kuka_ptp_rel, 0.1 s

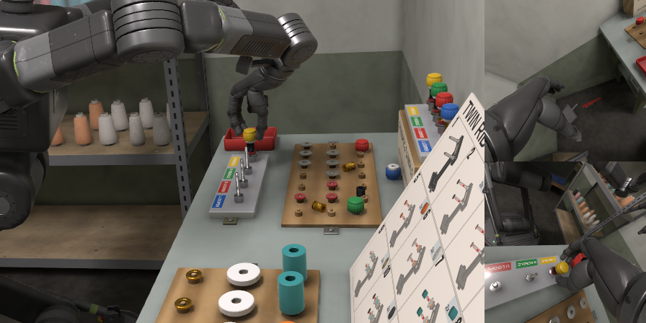R joints 123 34 -124 82 -27 76 82, 486 -143 80, -2 3 -100, -59 81 3, 34, tips 15 22 124, 24 71 126, 6 71 126, -10 40 64, -21 39 58. L joints 96 61 -55 123 73 -98 55, 468 253 196, 0 0 -100, -100 0 0, 96, tips 15 12 123, 21 -106 124, 4 -106 125, -13 -107 122, -28 -104 102. Torso joints 178. Base. Camera 362 -1309 508, 8 92 -39, 99 -12 -7

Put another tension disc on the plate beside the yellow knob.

R: GRIP(33.6)
R: SET_middle({middle_x 0.0, middle_y 1.1, middle_z 0.0})
